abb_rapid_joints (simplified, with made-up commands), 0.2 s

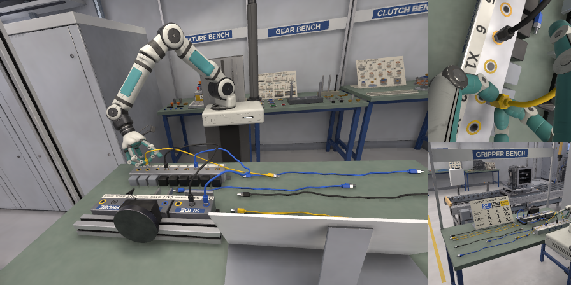R joints 53 36 102 37 59 -42, 463 -321 80, 32 45 -84, 81 -58 0, 11, tips 0 -15 133, 89 -29 145, 7 10 132, -5 11 132, -100 -33 140. Torso joints 659. Base. Camera 1152 87 473, -90 -14 -41, -10 99 -11
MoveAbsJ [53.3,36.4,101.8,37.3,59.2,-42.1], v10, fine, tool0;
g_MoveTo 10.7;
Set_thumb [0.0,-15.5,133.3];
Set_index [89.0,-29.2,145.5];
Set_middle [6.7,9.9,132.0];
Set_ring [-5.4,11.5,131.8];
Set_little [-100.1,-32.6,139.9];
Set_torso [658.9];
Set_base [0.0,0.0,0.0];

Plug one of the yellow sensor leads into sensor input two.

MoveAbsJ [53.2,37.7,100.9,36.4,59.5,-41.1], v50, fine, tool0;
g_MoveTo 0.0;
Set_thumb [0.0,-2.6,123.3];
Set_index [88.8,-29.0,145.6];
Set_middle [2.2,2.3,125.5];
Set_ring [-1.5,1.4,124.8];
Set_little [-99.8,-32.6,140.1];
Set_base [0.0,0.1,0.0];
